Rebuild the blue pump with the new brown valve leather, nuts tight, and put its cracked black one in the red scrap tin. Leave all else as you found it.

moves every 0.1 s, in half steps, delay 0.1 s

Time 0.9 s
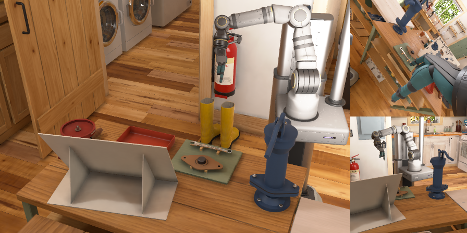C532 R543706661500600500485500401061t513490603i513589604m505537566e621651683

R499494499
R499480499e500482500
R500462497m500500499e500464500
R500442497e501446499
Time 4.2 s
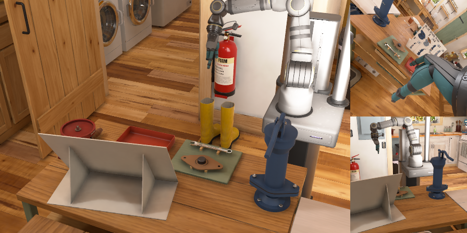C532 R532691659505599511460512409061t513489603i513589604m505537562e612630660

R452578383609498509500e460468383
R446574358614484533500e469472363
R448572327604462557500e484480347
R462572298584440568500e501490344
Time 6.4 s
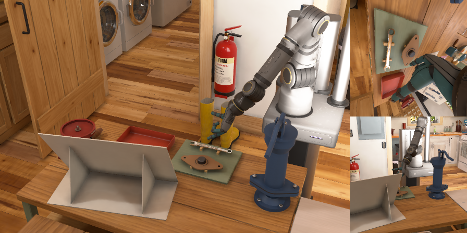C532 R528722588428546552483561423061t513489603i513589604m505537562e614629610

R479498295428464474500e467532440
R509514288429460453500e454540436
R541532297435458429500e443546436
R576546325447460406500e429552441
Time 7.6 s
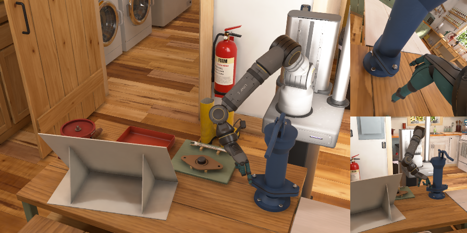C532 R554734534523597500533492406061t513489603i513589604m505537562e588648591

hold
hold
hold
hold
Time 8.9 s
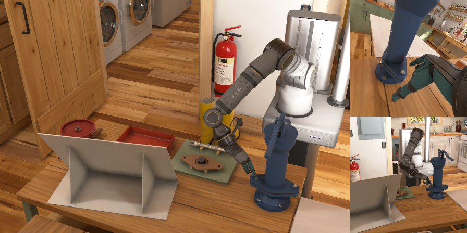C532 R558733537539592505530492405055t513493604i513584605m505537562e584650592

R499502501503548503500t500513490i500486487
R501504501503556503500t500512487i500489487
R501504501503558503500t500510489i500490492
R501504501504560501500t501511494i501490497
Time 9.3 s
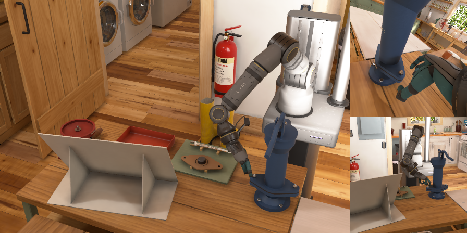C532 R558734536539592497508494401033t513507594i513569592m505537562e587646594

R503504500503558500500t501510498i502489500
R504504501501560496500t501511499i501490500
R504504501501558493500t501509500i501495500
R504504501500560492500t500504500
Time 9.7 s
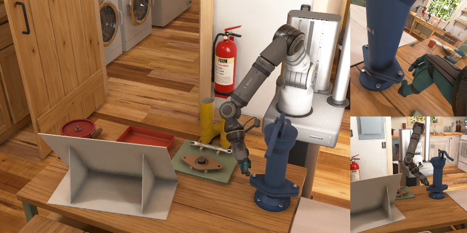C532 R558734536537592486477495403015t514519591i514557592m505537562e592640597

R506504500500558489500t500502498i501493497m500500498
R506506500498558487500t500496500i500499500m499500500
R507506501497558486500t500501500m500500501
R507506501496558487500t500504499i500497499m500500501
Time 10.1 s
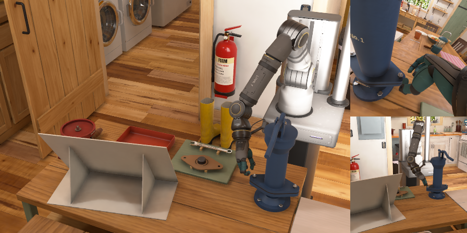C532 R559735536536590475448497414012t514521590i515553590m505537561e596637600

R508506500494558486500t501512496i502489495m500500497
R508504500493556485500t500501500i500500501m501500500
R507504501491556483500i499505502m500500501
R506504500491550483500m500500502
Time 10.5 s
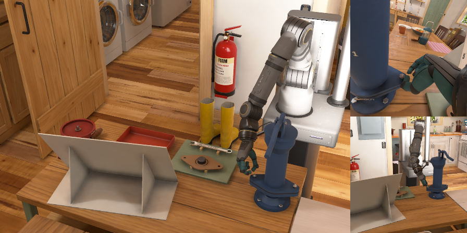C532 R560736535533586462425499434003t515527589i516549590m506536561e599635602

R506504500493542487500
R503502500494528492500
hold
hold
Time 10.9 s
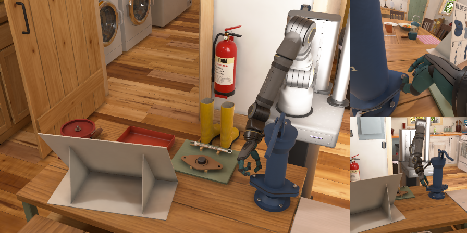C532 R561736535530582452413503451010t514524590i514555591m505537562e602634602

hold
R499500499500502500500
hold
hold
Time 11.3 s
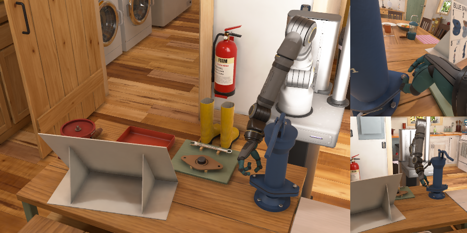C532 R561736535529582451412503453010t514524590i514555591m505536562e603634602

R500500500
hold
R500500500501498499500
R503504494507490504500
R506508489514484508500
R507512490513484510500
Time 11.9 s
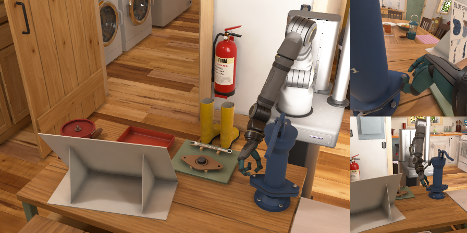C532 R561736535530583452413503451010t514524590i514555591m505537562e602634601

R506512491t500502500i500498500
R501512496t500505500i500495500
R499510499
Ri500495500
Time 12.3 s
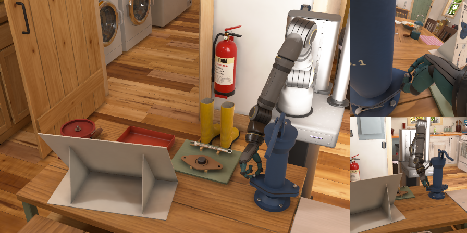C532 R562738534529586458416502446007t514525590i515554591m505536562e603635600

Rt500498500i500500499
R499504499503498500500t500501499i500498499m500500499
Rt501504497i501496497m500500497
R500504500503496500500t501506497i501495497
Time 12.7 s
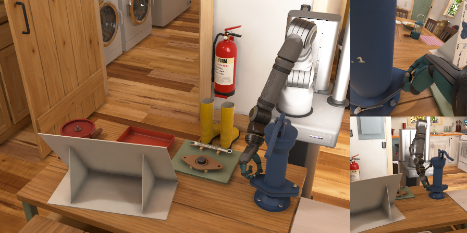C532 R562739534529586459416502446004t515527590i515550590m505537561e602635600

R499502499503490503500t501506498i501494498m500500497
R499502499504462510500t500506498m500500497
R499502499509430520500e470512499
R497502497507404524500t500507498m500500497
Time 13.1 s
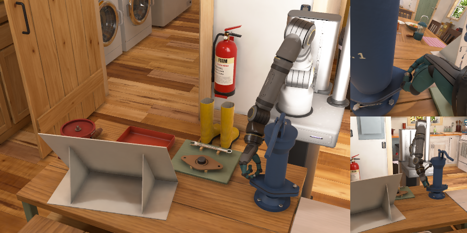C532 R562739534531588465425500434003t515527590i515549591m505537558e600636600

R499502496505390524500
R497502497502384518500
R499504499499382510500m500500498
R499504499499380504500
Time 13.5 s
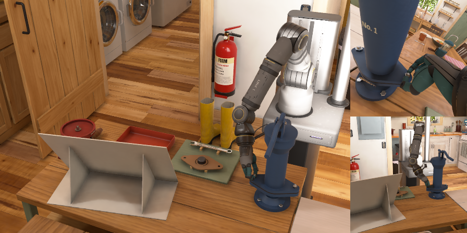C532 R562739533535593485473494404003t516527590i515548591m505537555e593641597

R499506499497380497500
R499506499494380489500t499508497m500501498
R500506500490384479500
R500506497491388472500
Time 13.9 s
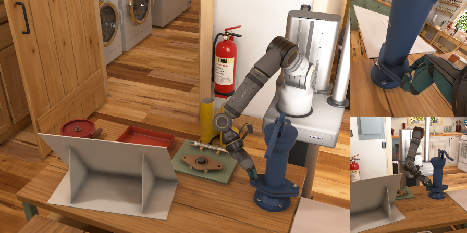C532 R562739534539592504527492404004t516527590i515549591m505537553e586649591

R501506496495394468500
R501506499498416473500
R501506499498446482500t498506497
R501506501498472490500t499503499i501498499
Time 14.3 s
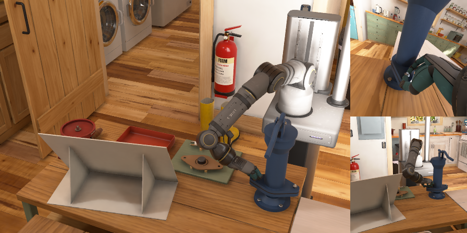C532 R562738534545586524570483430004t517527590i515549591m505538553e576670585

R501506501500488494500t500499500i500500499
R501504501500494497500t500498501i500501500
Rt499497501i499502500
R500502503500518506500t499496501i500502500
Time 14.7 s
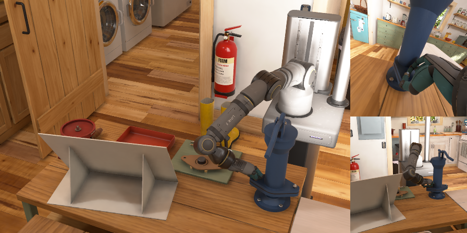C532 R562739534545585528575481436004t518527589i515551591m505538553e574677584

R500502503500548514500t499495501i500503500
R500502506500574523500i500502500
R499502507503598528500t498495502
R499502510509620531500t498495502
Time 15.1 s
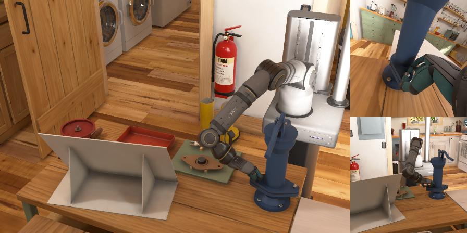C532 R562739533545588517559485421008t518525589i515553591m505538553e577667585

R499502510513638524500t498495503
R500502511513648513500
R502502513511652497500
R502504513507654487500
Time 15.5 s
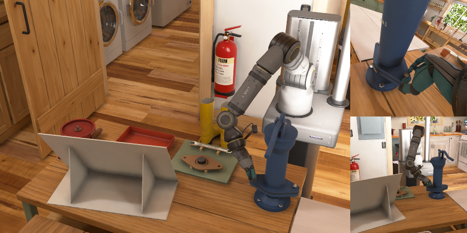C532 R562739533536593489485494401012t516522590i515553591m505538553e591643595

R502504513501652473500
R503506511494650466500t498499501m500499505
R504506510490624465500t499505500i500496501m500499510
R503506508490590473500
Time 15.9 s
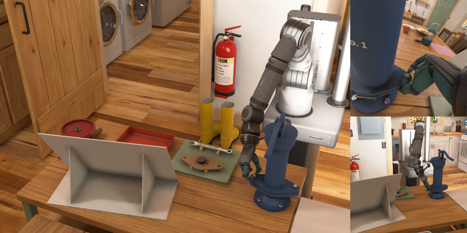C532 R562738533530587461420500440010t515522591i515553591m505536557e601636601

R501506504493554485500i500495501
R499506501497526494500t500503500i500501500
R499506499499508499500t500503500i500501500
R499504499501498501500t500499499i500499500
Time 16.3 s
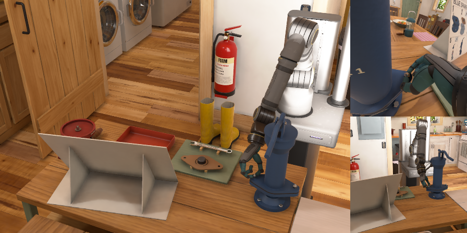C532 R562739534526584452409505459005t515526591i515550591m505537562e604635600

R497504497506470508500t500501499i500495499m500500499e482504499
R496504496512434517500t500504497i501492497m500500497
R497502494513404527500t500506497
R500502494512384531500t500506497i501492497m500500497e445518496
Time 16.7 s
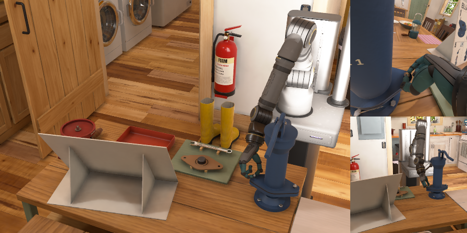C532 R562739534529587460417502444004t515526590i515549591m505537561e602635600

R500502494506376528500m500500497
R500502494502372521500
R501504496499368510500t501506498m500500497
R500504497497368506500
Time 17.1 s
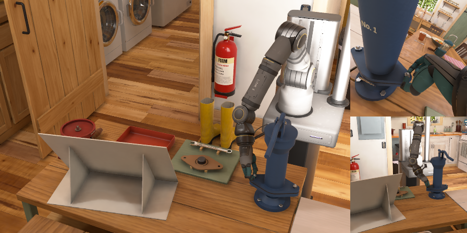C532 R562739534534593483466495406004t515527589i515548591m506537557e594638599

R500504497494368494500
R501504499491370483500m500500498
R501504499491376472500
R500506497493382468500
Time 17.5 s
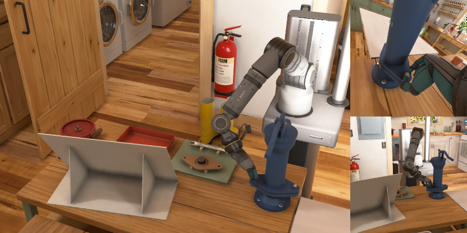C532 R562739533541591508540490409004t516526590i515548591m506537555e582655590

R501506499497400469500t499506498m500501498
R501506501498430479500
R501506501500460486500t498504499i501496498m500500499
Rt499501500i500499499m500499501
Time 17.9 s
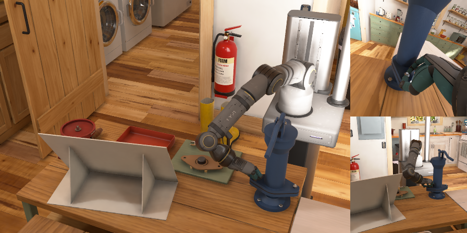C532 R563738534545586525571483432004t517526590i515548592m506538553e575672585

R500504503500490494500t499499501i500501500
Rt499498501
R500502503500494497500t499496501i500502500
Rt499495501
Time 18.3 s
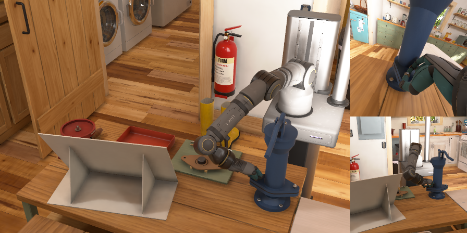C532 R563739534546584528575481436005t518526589i515550592m506537554e574677584

Rt499494501i500503499
Rt498494501
Rt498495502i500501500
Rt498496501
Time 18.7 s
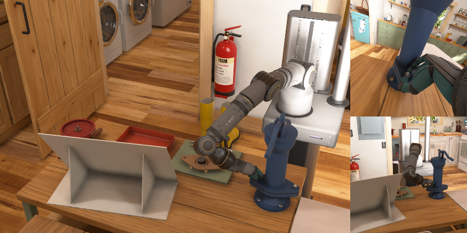C532 R563739534546584528575481437011t517522589i515553591m506537554e573678584

hold
R499502501500510503500t498497501
R499502501500536511500
R499500504500562520500t497497501
R499500507502586527500t497498501
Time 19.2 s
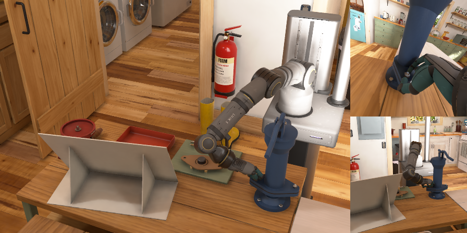C532 R562739534546586524570482431011t517521589i515553592m506537554e574675585

R500500508506608531500
R500500508510628527500
R500502511513642518500
R499502513513650504500t500500501
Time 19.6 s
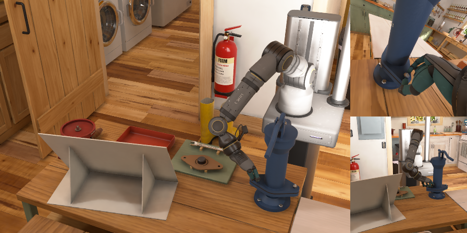C532 R562739533540592502524491403013t514519589i515552592m506537554e583653590

R500502514510652493500t501501501
R500504514505652480500t501503501i499502500m500500502
R503504514498648470500t501504500m500500505
R503508514492638465500t499502500i500496500m500500508
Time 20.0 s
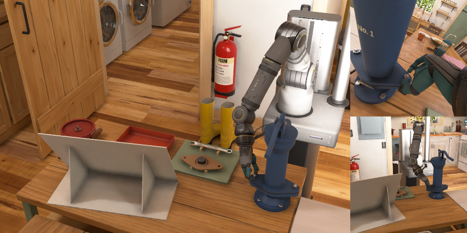C532 R562738533533590471440496420011t515522590i515554592m506536556e596637600

R503508511490608470500t499505500
R503508508493574479500t499505500
Ri500499500
R499504501499516496500t500501500
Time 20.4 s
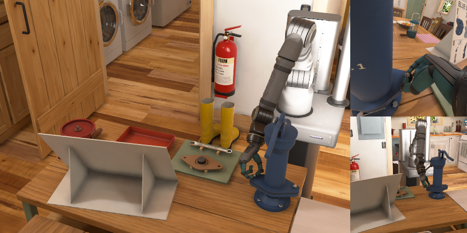C532 R562738533527584453410504456005t514526591i515550592m506536562e602635601

R499504501500502500500t500500499i500497498
R499504499503488503500t501503498i501494497m500500498
R497504497507456513500t501506497i502492497m500500497
R499502496513420521500e453510510
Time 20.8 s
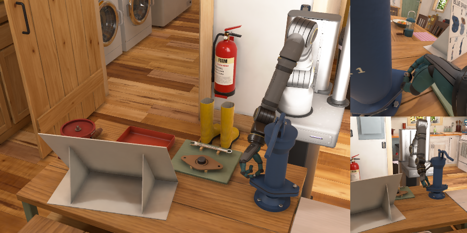C532 R562739534526584453410504457004t515526590i515550591m506537561e603635600

R497502494513392530500i501492497m500500497
R500502494512380531500m500500497
R499502496506374525500t501504499i500493497
R500502497500372517500t501506498m500500497
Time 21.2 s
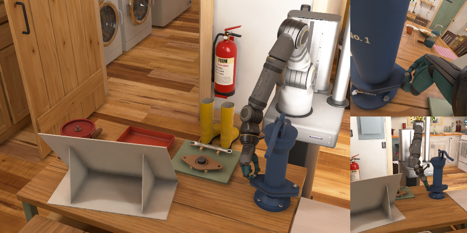C532 R562739534532591474443497418004t515526590i515548591m506537557e596636602

R499504499497370509500t500503499i501496498
R500504500496370501500t500505498i501496498m500500497
R500504500493370490500i501495497
R500504500490374479500t500506498i501494497m500501498
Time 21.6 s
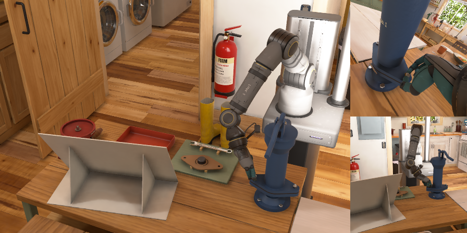C532 R562739533537593496507493400004t515526590i516548591m506537554e587644597

R501504499493380470500
R501504499494388466500
R503504500497412472500
R501506501498444482500
